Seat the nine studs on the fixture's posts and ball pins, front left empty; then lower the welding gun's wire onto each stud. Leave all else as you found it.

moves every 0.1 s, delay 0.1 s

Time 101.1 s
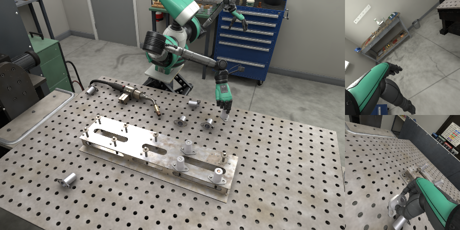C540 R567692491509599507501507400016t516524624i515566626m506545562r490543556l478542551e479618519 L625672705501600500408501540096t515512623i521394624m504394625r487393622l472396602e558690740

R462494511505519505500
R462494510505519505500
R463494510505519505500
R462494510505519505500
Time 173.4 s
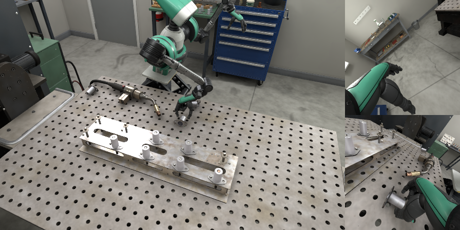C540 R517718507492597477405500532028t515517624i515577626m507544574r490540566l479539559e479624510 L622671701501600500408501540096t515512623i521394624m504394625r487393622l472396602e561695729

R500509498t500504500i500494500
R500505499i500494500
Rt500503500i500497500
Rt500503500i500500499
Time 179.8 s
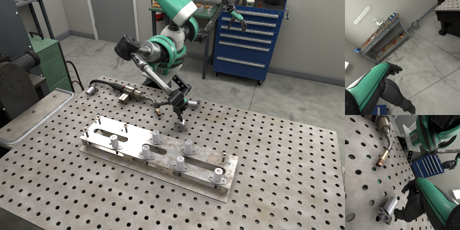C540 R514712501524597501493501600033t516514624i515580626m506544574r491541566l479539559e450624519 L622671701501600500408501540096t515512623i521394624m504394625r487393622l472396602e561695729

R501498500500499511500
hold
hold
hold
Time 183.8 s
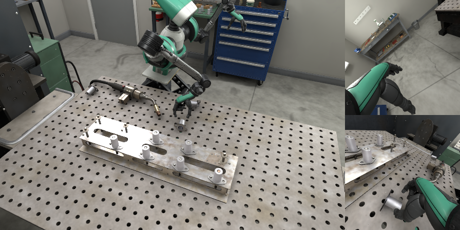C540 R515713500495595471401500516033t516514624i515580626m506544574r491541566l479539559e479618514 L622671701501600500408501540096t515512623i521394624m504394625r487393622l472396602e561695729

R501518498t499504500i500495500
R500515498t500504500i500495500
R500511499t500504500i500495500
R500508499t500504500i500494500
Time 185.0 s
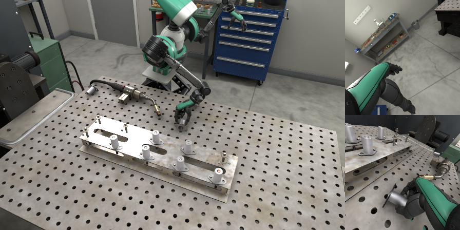C540 R515722499495595471401500516016t515526624i515571626m506544574r491541566l479539559e482622512 L622671701501600500408501540096t515512623i521394624m504394625r487393622l472396602e561695729

R500499500t501514496i502482495m500500498r500500498l500501498
Rt502524492i504473491m500500497r500500497l501500497
R500497500501500499500t502527490i504473490m500500497l501501497
R501493500503503496500t503527490i504473490m500500497r499500497l501501498
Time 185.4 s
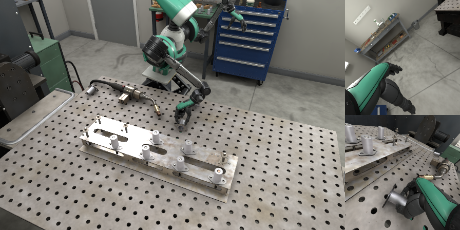C540 R515722499495596471401500516013t515527624i516567625m506544572r491541564l479539557e482622512 L622671701501600500408501540096t515512623i521394624m504394625r487393622l472396602e561695729

R501489500506506493500t503528490m500500497r499500497l500500498
R501487499508509490500t503527490m500500497l500500498
R500486499509510489500m500500497r500500497l500500498
R501487499510511488500
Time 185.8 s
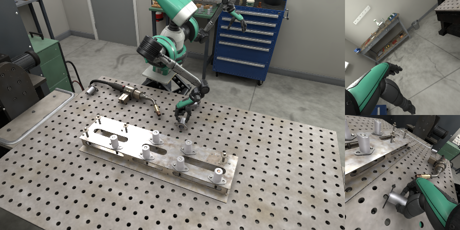C540 R516718499502597478403507523013t515528624i515567625m506544569r490540561l479540555e474622512 L622671701501600500408501540096t515512623i521394624m504394625r487393622l472396602e561695729

R502488499511511488500m500500497r500501497l500501498
R502489499511511488500
R501490498510511488500m500500497r500501498l500501498
R500491499510511488500
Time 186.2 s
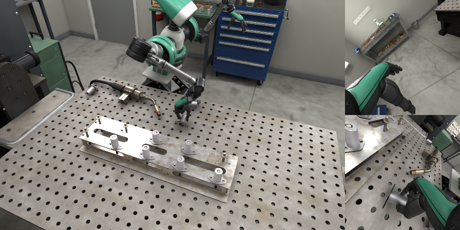C540 R517713499519598493412520542013t515528624i515567625m506544565r490541558l478541552e460624514 L622671701501600500408501540096t515512623i521394624m504394625r487393622l472396602e561695729

R500493499510511488500
R501495499511511488500m500501499r500501499
R501496499511511488500
R501497500511510488500
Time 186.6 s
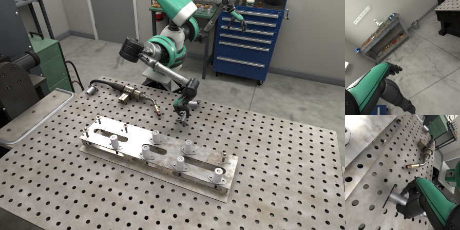C540 R518710499533594501422527557013t515528624i515567625m506544563r490542557l478541551e454625516 L622671701501600500408501540096t515512623i521394624m504394625r487393622l472396602e561695729

R500497500510510489500
R500498500510511488500
R500498500510511488500
R500499500511511488500
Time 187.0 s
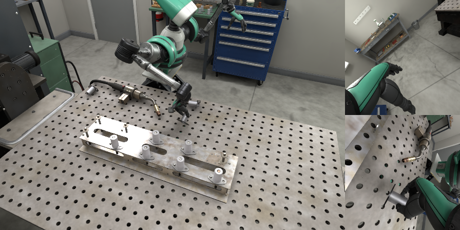C540 R519709499550586508437529572013t515528624i515567625m506545563r490542556l478541551e448627518 L622671701501600500408501540096t515512623i521394624m504394625r487393622l472396602e561695729

R500501500511511488500
R501504500510511488500
R501507501510510488500
R501508501510510488500
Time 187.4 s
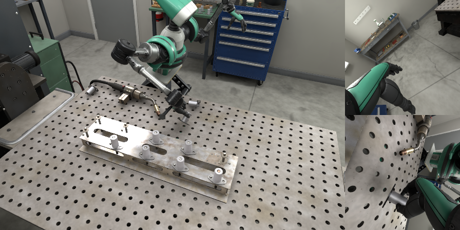C540 R520710499565575511455527585013t516528624i515567625m506545563r490542556l478541551e444629519 L622671701501600500408501540096t515512623i521394624m504394625r487393622l472396602e561695729

R500508501510511488500
R500509501510510489500
R501509501509508490500
R501509501506507492500
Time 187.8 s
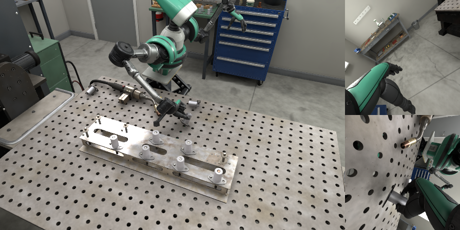C540 R521713499579561510472520594013t516528624i515567625m506545563r490542556l478541551e441633520 L622671701501600500408501540096t515512623i521394624m504394625r487393622l472396602e561695729

R500508501504505495500t501521493i503480494r500501499
R500505501t500507498i501493498r500501500
R500503501501501499500t500499500i500501500r500499500
Rt500499500i500501500r500499500
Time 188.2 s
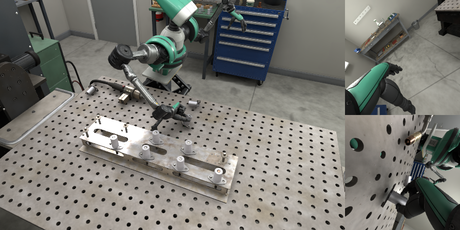C540 R522716499584554508481515597014t516528624i515568625m506545563r490543556l478541551e440636519 L622671701501600500408501540096t515512623i521394624m504394625r487393622l472396602e561695729

Rt500498500i500501500
R500499500t500498500i500502500
Rt500493500i500505500m500499502r500500502l500499501
Rt500488500i500511500m500499505r500499504l500499504
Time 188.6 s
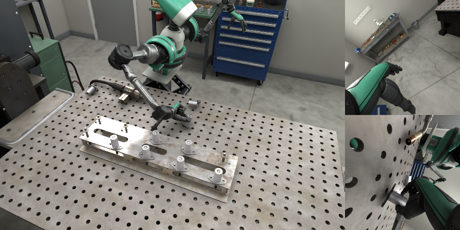C540 R522716500584553508481515597018t516524624i515571625m506545563r490542556l478541551e440636519 L622671701501600500408501540096t515512623i521394624m504394625r487393622l472396602e561695729

Rt500491500i500508500m500498507r500499503l500499503
Rt499495500i500504500m500499507r500499506l501499506
Rm500500506l501499504
R500499500500500503500r500500504l501499504
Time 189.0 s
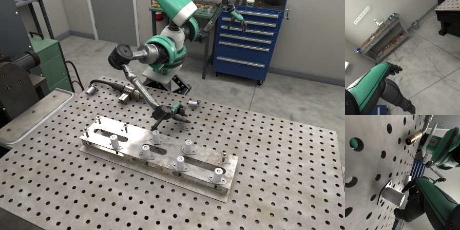C540 R522716500584553508481515597031t516515624i515579625m506543570r490541561l478540555e440636519 L622671701501600500408501540096t515512623i521394624m504394625r487393622l472396602e561695729

R500498500499500507500r500500502
R501496500499501512500m500500501r500500502
R501495500499501516500m500500501
R501495500498501519500
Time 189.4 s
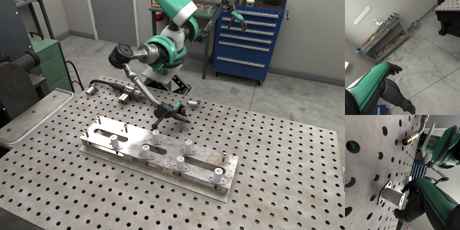C540 R522715499579561507480514597032t515514624i515579625m506543573r490540565l479539559e441634519 L622671701501600500408501540096t515512623i521394624m504394625r487393622l472396602e561695729

R501495499498501519500
R502495499498502519500
R502496499498502519500
R502496500498502519500
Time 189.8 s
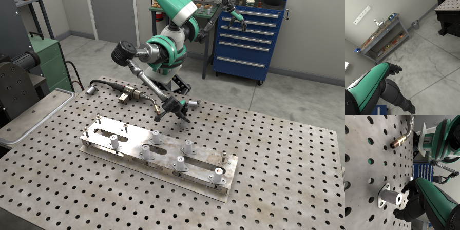C540 R522714499560580504478511597032t515514624i515579625m506543574r490540566l479539559e445630518 L622671701501600500408501540096t515512623i521394624m504394625r487393622l472396602e561695729

R503496500499501519500
R503496500499501519500
R502496499498502519500
R502496499498502519500
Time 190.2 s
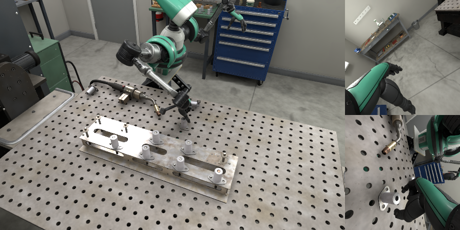C540 R522713499536593502477507597032t515514624i515579625m506543574r490540566l479539559e452629515 L622671701501600500408501540096t515512623i521394624m504394625r487393622l472396602e561695729

R503496500498501519500
R503497500499501519500
R503497500499502519500
R502498500498502517500
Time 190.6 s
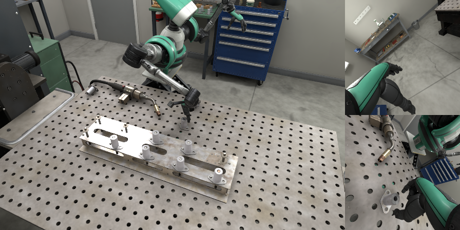C540 R522712499509600499478503597032t515514624i515579625m506543574r490540566l479539559e460630511 L622671701501600500408501540096t515512623i521394624m504394625r487393622l472396602e561695729

R501498500498501515500
R501498500499500510500
R501499500500500505500
hold
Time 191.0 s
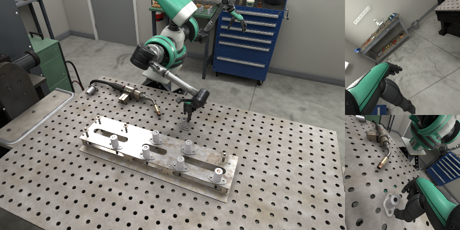C540 R522711499488599497479500598032t515514624i515579625m506543574r490540566l479539559e469630508 L622671701501600500408501540096t515512623i521394624m504394625r487393622l472396602e561695729

hold
hold
R496502498
R492505495t500503500i500497500
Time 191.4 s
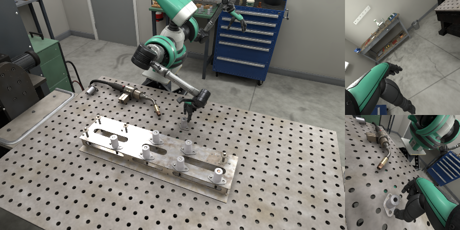C540 R522711499487599497479500598032t515514624i515579625m506543574r490540566l479539559e469630508 L622671701501600500408501540096t515512623i521394624m504394625r487393622l472396602e561695729

R491507494t500505500i500495500
R492508494t500505500i500495500
R495507496t500504500i500495500
R498505498t500504500i500495500
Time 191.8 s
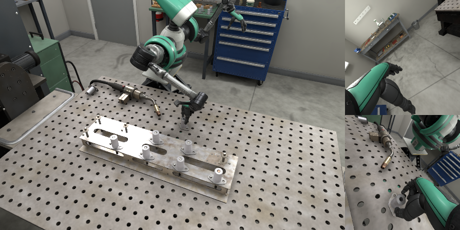C540 R518715496487599498479500598025t515519624i515574625m506543574r490540566l479539559e468632508 L622671701501600500408501540096t515512623i521394624m504394625r487393622l472396602e561695729

Rt500504500i500495500
R500500500t500504500i500498500
Rt500504500i500501500
Rt500504500
Rt500504500
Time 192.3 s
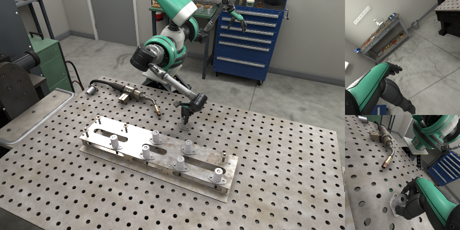C540 R518715496487599497479500598018t515524624i515572626m506543574r490540566l479539559e468632508 L622671701501600500408501540096t515512623i521394624m504394625r487393622l472396602e561695729

Rt500504500
Rt500501500i500498500
Rt500505499i500493499m500500499r500500499l500500499
R500499501t501510497i501488497m500500497r500500497l500500497
R500499501501500500500t501507498i501493498l501500497
R500498500t500508498i501492499m500500497r500500497
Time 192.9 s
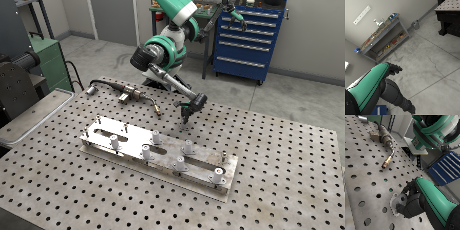C540 R518715496487599498479500598014t515527624i515570625m506544572r490540564l479539558e468632508 L622671701501600500408501540096t515512623i521394624m504394625r487393622l472396602e561695729

R500497500m500500497r500500497l501501497
R500493500m500500497
R500488501t501509498i501491498m500500497r500500497l500500498
R499481502t501510498m500500497r499500497l500500498
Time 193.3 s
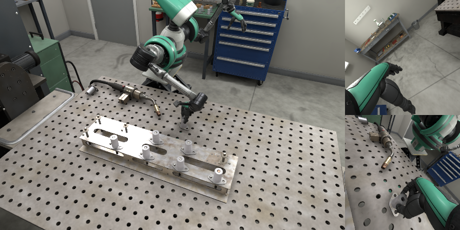C540 R518714496487599498479499598014t515527624i515570626m506544569r491540561l479540554e468632508 L622671701501600500408501540096t515512623i521394624m504394625r487393622l472396602e561695729

R498476505t501511498i501490498m500500497
R495473511t501513497i501488497m500500497r500501498l500501498
R492471516t501514496i501486496m500500497r500501498
R492474517t502516496i502484496m500501498l500501499
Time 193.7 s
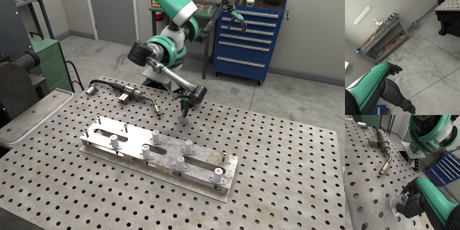C540 R517704499487599498479499598014t515528624i515570625m506544565r490541558l479540552e465627511 L622671701501600500408501540096t515512623i521394624m504394625r487393622l472396602e561695729

R493480514t502517495i502483496r500501499l500501499
R496489508m500501499
Rr500502499
Rl500501500
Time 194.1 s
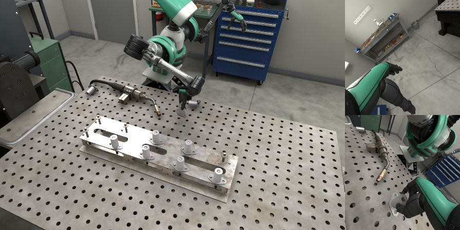C540 R514697504487599498479499598014t515528624i515570625m506545563r490542556l478541551e461622515 L622671701501600500408501540096t515512623i521394624m504394625r487393622l472396602e561695729

hold
B500501500
B500506500
B500513500
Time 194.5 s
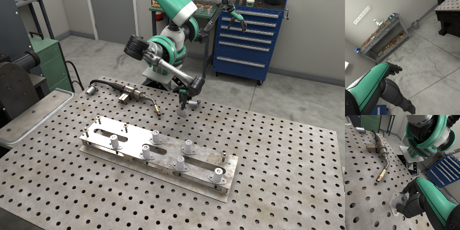C540 R515697504487599498479499598014t515528624i515570625m506545563r490543556l478542551e461622515 L622671701501600500408501540096t515512623i521394624m504394625r487393622l472396602e561695729

B500516500
B499510499
B495505492
B489504477
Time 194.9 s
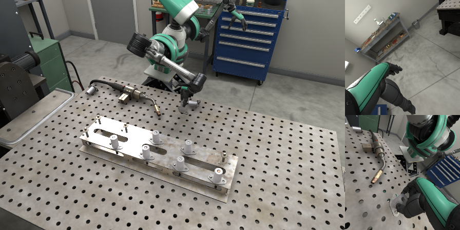C540 R517697510487599498479499598014t515528624i515570625m506545563r490543556l478542551e463622520 L625672707501600499408501540096t515512623i521394624m504394625r487393622l472396602e563695734

B481507460
B473510446
B468513436
B465514429
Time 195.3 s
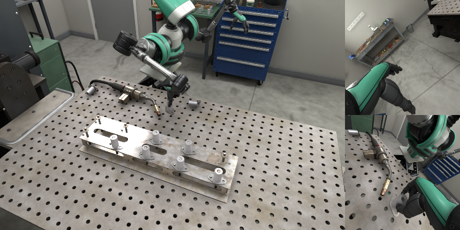C540 R489697514487599500494499600014t515528624i515570625m506545563r490543556l478542551e438622534 L625671693501600500415501553096t515512623i521394624m504394625r487393622l472396602e569695731

B465514427
R500500499 B466514430
B470512438
B476509450
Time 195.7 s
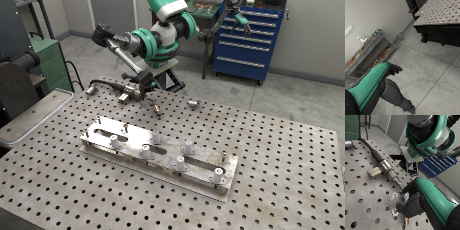C540 R459698527487599503512499599014t515528624i515570625m506545563r490543556l478542551e415622552 L624671679501600500426501567096t515512623i521394624m504394625r487393622l472396602e575695726

B483506465
Rt500517495i503483495 B491503482
hold
hold
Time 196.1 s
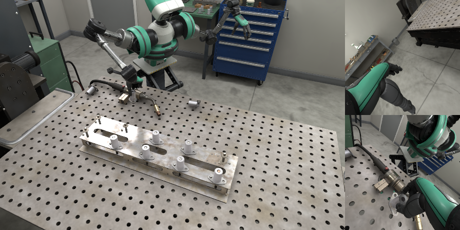C540 R445697535488599503520499598014t515528624i515569625m506545563r490543556l478542551e401622566 L623671673501600500432501573096t515512623i521394624m504394625r487393622l472396602e579695722

hold
hold
hold
hold
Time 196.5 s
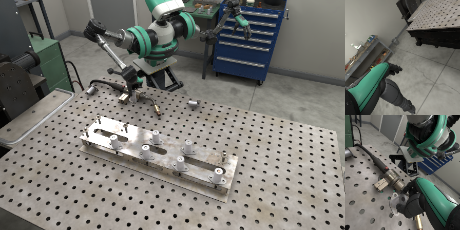C540 R445697535487599504520499598014t514528624i515569625m506545563r490543556l478542551e401622566 L623671672501600500432501573096t515512623i521394624m504394625r487393622l472396602e579695722

hold
R500497493500505500500
R500493486499510501500
R500490479499515502500t503517495
